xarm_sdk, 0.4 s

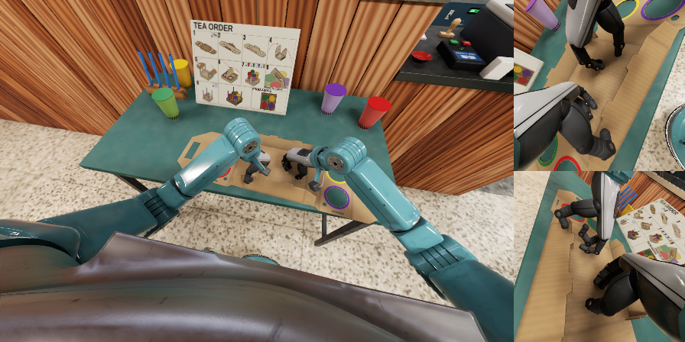R 467 -51 16, 0 0 -100, 63 77 0, 31, tips 15 24 124, 21 69 125, 4 70 125. L 424 73 10, -33 16 -93, -84 41 36, 29, tips 16 -16 107, 16 -77 107, 6 -43 74. Base. Camera 146 13 533, 50 10 -86, 20 -98 0
right.set_servo_cartesian([467.4, -50.7, 16.5, -179.9, 0.2, 140.6])
right.set_gripper_position(271)
right.move_thumb(15.2, 23.8, 124.2)
right.move_index(21.1, 69.3, 125.2)
right.move_middle(4.4, 69.6, 125.2)
left.set_servo_cartesian([423.6, 73.4, 9.6, 158.8, -0.1, -115.8])
left.set_gripper_position(257)
left.move_thumb(15.9, -16.4, 106.7)
left.move_index(16.0, -77.2, 107.4)
left.move_middle(6.0, -43.5, 74.0)
base.move(0.0, 0.0, 0.0)

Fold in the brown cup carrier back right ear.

right.set_servo_cartesian([467.9, -51.4, 9.4, -179.7, 0.2, 140.5])
right.set_gripper_position(275)
right.move_thumb(15.4, 23.7, 124.6)
right.move_index(21.2, 70.5, 125.6)
right.move_middle(4.4, 69.2, 125.2)
left.set_servo_cartesian([415.2, 73.8, 15.2, 171.5, 0.1, -116.5])
left.set_gripper_position(272)
left.move_thumb(15.1, -16.7, 106.6)
left.move_index(16.0, -79.6, 108.6)
left.move_middle(6.0, -44.2, 74.1)
